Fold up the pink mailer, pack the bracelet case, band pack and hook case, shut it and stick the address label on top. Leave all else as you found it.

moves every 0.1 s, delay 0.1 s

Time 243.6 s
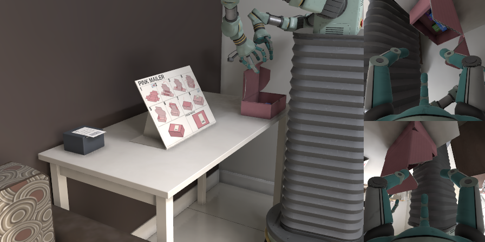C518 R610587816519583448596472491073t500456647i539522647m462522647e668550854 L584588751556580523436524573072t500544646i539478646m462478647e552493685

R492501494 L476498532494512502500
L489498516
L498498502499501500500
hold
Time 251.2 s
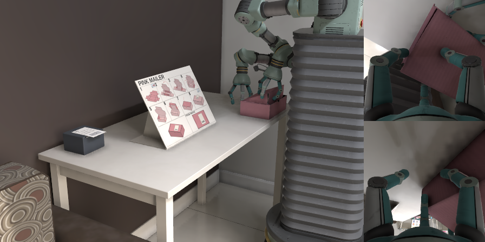C518 R574643786496597474585490448073t500456647i539523647m462523647e647588810 L601627758472596503454484587074t500546647i538478646m461478647e570525731

L507501498495497492500
Ri499503500 L510501497491496485500t500495500m505507498
Rm499500500 L510503496487496479500
Rm500499500 L509504496485498476500t500493500
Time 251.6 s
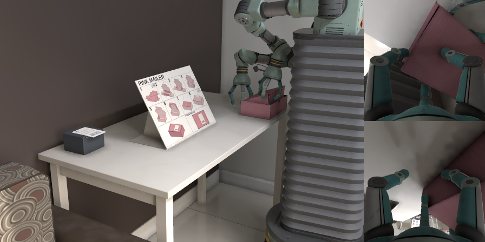C518 R575643786496597474585490448074t500456647i539525646m462523647e647588810 L602627758478598498451491586074t500547647i538478646m462478647e569526730

Ri500498500 L507506496486500477500
Ri500497501 L506508497490500482500t500491499
L504509497494500489500t500493499m503502499
Ri500498500 L503508498m497496501
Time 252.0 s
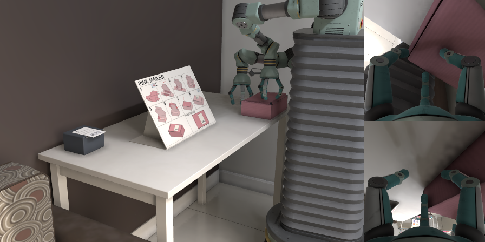C518 R575643786496597474584490447074t500456647i539524646m462523647e647588810 L605629757502598482450516585067t500543646i538478646m465484645e566529725

Lt500498500m496494501
Lt500500501m496495501
Lt500502501m498497501
Lt500503501
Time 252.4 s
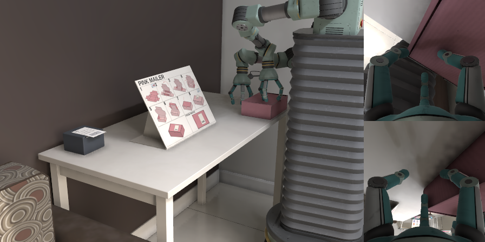C518 R575643786496597474584490447073t500456647i538522646m462523647e647588810 L605630757506598480450520585068t500539646i538478646m463479646e566531724

Lt500504500
R499496500t500508500i494496500m506496500 L501499498t500496500i496502500m504502500
R495492503t500512500i490494500m510494500 L500495499
R493486505t500512500i490494500m510494500 L500490498i496502500m504503500
R493479507t500503499i497498499m504498499 L500484497t500499500i496502500m504503500
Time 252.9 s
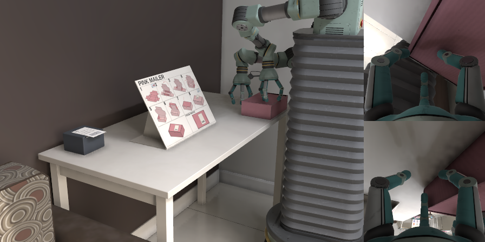C518 R574642786496597474584490447061t500463647i534520647m466520647e647588810 L605630757506598480451520585064t500538646i536479646m464479647e566531724

R496471507t500506498i492495498m508495498 L500481496t500498500
R500463508t500501500i499500500m501499500 L500480495t500501500i499501500m502501500
R505458508t500505499i495497499m505497499e496486518 L499479493t500497499i496502499m504502499
R511457508t500500501i500500501m500500501 L498479489t500501500i499501500m501500500
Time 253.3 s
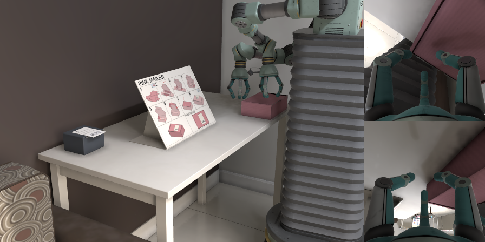C518 R572634789496597474584490447044t500470646i526515645m474515646e644584814 L605625756506598480451520585058t500536646i532481646m468482647e564527723

R518461507501501499500t500502499i497498499m504498499 L495480484
R527468505505505498500t500498501i501501501m499501501 L493481479
R536475502508508497500 L490483475
R546483500510510497500 L488484471
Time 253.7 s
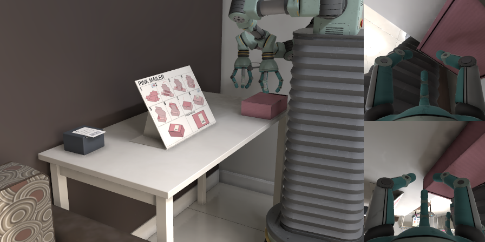C518 R577621792496597476583490446041t500471646i525514646m476514646e646579823 L604618752506598480451520585056t500536646i531482646m469482647e561522719

R551487500510511497500e524489526 L487486466
R554490500510511496500e524488525 L485488462
R555490500511512496500e520486524 L484489459
R555491499511512496500e516482524 L482490458
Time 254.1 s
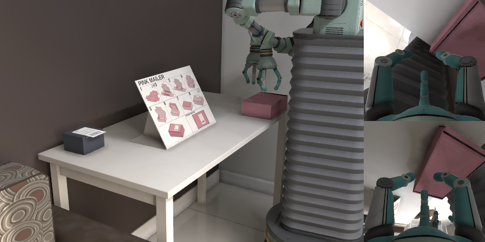C518 R593616793496599488576495435044t500469647i526515646m474515647e655575832 L599614741506598480451520585056t500536646i531482646m469482647e556517710

R546492499509510497500e512483520 L485491463
R529494499506506498500e506488512 L490494477
hold
L500499497
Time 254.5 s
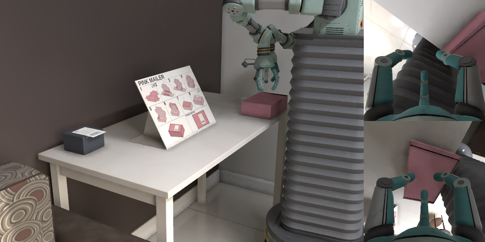C518 R609614793499600500567501426044t500469647i526515646m474515647e660570839 L593611729506598480451520585056t500536646i531482646m469482647e552512698

hold
hold
B500502500
B502508499
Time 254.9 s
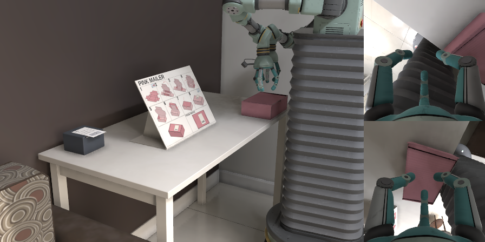C518 R610614793500600500567501426044t500469647i526515646m474515647e660570840 L593611729506598480451520585056t500536646i531482646m469482647e552512698

B504518496
B506529494
B508539492
B510548490
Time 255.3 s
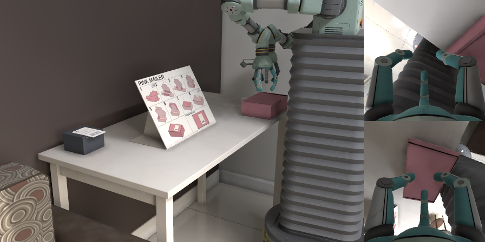C518 R608614790499600500566500425044t500469647i526515646m474515647e657570834 L590611725506598480451521585056t500536646i531482646m469482647e548512693

B511556488
B512562487
B514567486
B515569485
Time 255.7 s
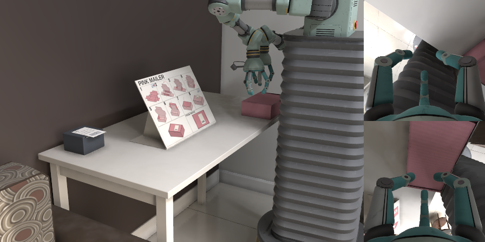C518 R596614773500600500564501423044t500469647i526515646m474515647e647570817 L577611709506598480454520586056t500536646i531482646m469482647e534512679

B515571485
B515571485
B515569486
L501499499 B514565486
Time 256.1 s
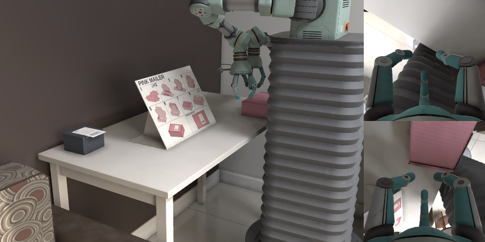C518 R581614753500600500561500421044t500469647i526515646m474515647e635570795 L559611690505598480458521588056t500536646i531482646m469482647e515512663

B512560488
B511554489
B509546490
B507537492
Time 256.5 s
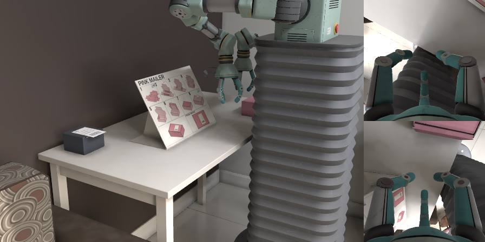C518 R567614736500600501558501419044t500469647i526515646m474515647e622570777 L543611674504598480461520590056t500536646i531482646m469482647e498512648

B505527494
B504517497
hold
hold
